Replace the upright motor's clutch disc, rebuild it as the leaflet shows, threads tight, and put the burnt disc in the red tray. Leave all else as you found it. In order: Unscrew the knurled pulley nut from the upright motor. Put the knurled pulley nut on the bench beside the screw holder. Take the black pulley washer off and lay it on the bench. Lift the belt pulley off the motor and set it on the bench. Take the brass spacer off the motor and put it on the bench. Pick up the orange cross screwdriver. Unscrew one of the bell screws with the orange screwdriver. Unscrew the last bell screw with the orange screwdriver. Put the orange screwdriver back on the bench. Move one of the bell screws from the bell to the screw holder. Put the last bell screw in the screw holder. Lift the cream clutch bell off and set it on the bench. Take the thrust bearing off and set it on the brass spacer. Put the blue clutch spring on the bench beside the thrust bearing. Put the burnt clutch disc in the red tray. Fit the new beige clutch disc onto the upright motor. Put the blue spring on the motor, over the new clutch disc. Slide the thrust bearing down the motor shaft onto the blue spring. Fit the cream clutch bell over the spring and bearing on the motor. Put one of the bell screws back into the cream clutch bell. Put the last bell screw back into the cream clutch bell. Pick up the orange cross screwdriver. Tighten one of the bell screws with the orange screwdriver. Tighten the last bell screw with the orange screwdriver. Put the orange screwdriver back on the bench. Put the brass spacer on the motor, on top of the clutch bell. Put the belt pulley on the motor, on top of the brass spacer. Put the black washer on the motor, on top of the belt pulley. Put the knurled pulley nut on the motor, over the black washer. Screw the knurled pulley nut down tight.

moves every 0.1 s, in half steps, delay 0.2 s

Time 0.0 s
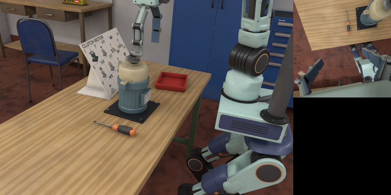C527 R500552429500600500533500595138e581482465

hold
R498492501
R497478504500498500500
R488476517500488500500
R475484536500474500460
R461500557500462500460
R449514573500450500460
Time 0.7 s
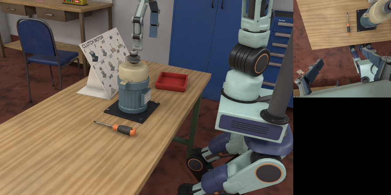C527 R498548432500600500526500596137e580482465

R447526574500448500460
R453536565500456500472
R469538546500470500500
R486536522502484499500
R497524504
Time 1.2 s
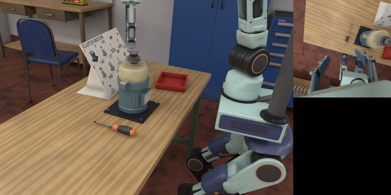C527 R486554449500600499485501599097e573483464

R500512500501500502500
hold
R500498500
hold
hold
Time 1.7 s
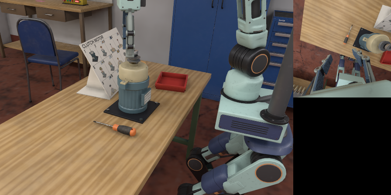C527 R485558451500600500481500598080e571484464

hold
B501498500
B502494498
B503488496
B505482495
B507477494
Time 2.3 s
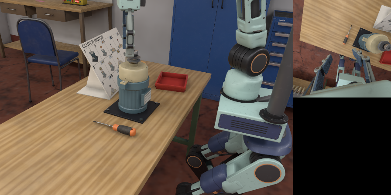C527 R485558453500600500481500598080e571484466

B509473493
B510469492
B510467491
B510465490
B510464490
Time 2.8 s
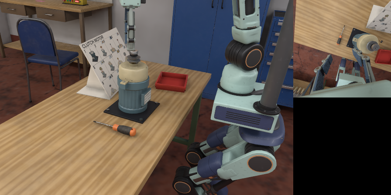C527 R485558471500600500484500599080e571484480

B510465490
B510467491
B510470492
B509473493
B507477494
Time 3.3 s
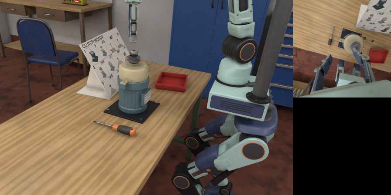C527 R486558495500600500488500599080e573484501

B505482495
B503488496
B501495498
hold
hold
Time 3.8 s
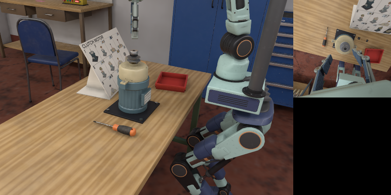C527 R487558508500600500490500599080e574484513

hold
hold
R499502512500522500472
R499506521500540500500
R500524522500538500500
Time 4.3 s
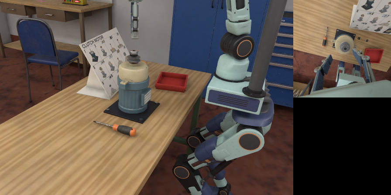C527 R487558507500600500491500600080e574484513

R500542513502524499500
R501556506502512499500
R501562502500504500500
R500556500
R500546500
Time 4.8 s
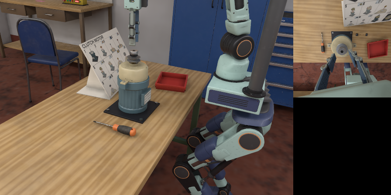C527 R487568511501600500516500599052e573484514

R502532499
R502516499500500500460
R500504500500500500460
R500500500500500500460
R500500500500500500460
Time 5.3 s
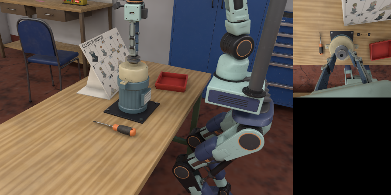C527 R487577511500600500516500599046e571484513

hold
hold
hold
hold
R501500502500452500500
R501500502500402500500
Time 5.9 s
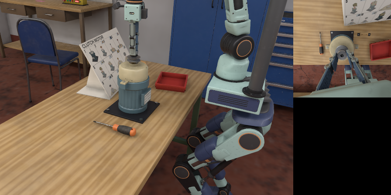C527 R487577511500600500516500599034e571484513

R501500502500380500500
R501500502500380500500
R500500500498382501500
R500500500498380501500
R500500500500380500500
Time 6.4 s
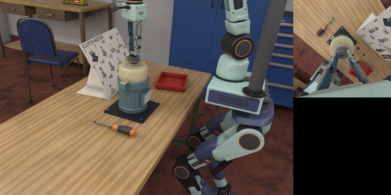C527 R487577511500600500432500574034e571484515

R500500500500382500500
R500500500499380498500
R500500500499382498500
R500500500499380498500
R500500500500382500500
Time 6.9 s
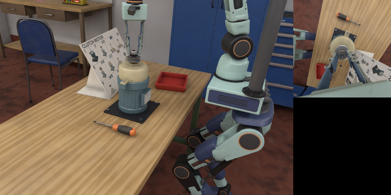C527 R487577511500600500404500471034e571484517

R501500502500382500500e500500500
R501500502499390498500
R501500502500430500500
R501500502500476500500
hold
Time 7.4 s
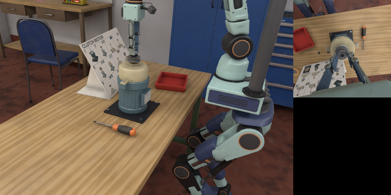C527 R487577511500600500476500403034e571484518

R501500502500500500500
hold
R501500502500500500512
hold
hold
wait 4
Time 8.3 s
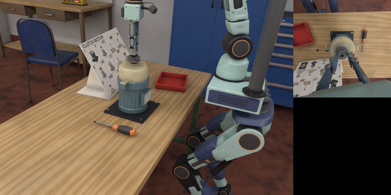C527 R487577511500600500482500402034e571484518

hold
R499500498500508500500
R499500498500550500500
R500500500500592500500
R500500500500614500500
